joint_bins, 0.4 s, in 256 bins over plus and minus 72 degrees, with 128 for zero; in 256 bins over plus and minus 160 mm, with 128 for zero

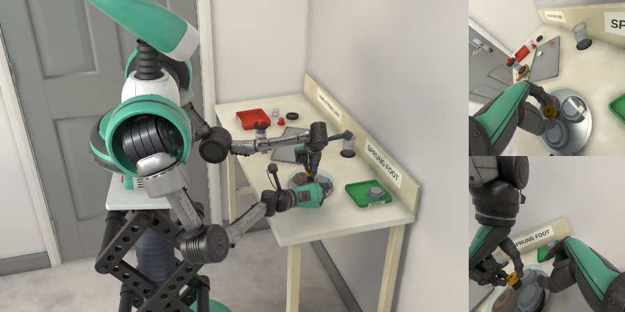R joints 22 15 -62 84 -61 -29 154, 500 113 69, 42 81 -41, 90 -34 26, 21, tips 15 22 124, 15 72 125, 6 43 74, -10 40 66, -21 39 60. L joints 29 -6 -13 78 -38 -114 98, 498 206 70, 1 0 -100, 11 -99 1, 27, tips 15 -25 124, 24 -67 125, 7 -67 125, -10 -43 56, -22 -42 51. Torso joints 330. Base. Camera 165 -1260 1020, 4 86 -51, 100 -7 -3

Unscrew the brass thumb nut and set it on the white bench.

128 128 128 128 128 128 128 58 128 128 128 128 128 128 128 128 128 128 128 128 128 128 128 120 143 115 146 144 136 109 101 128 134 128 128 121 128 128 122 128 128 129 130 128 129 129 128 128 128 128
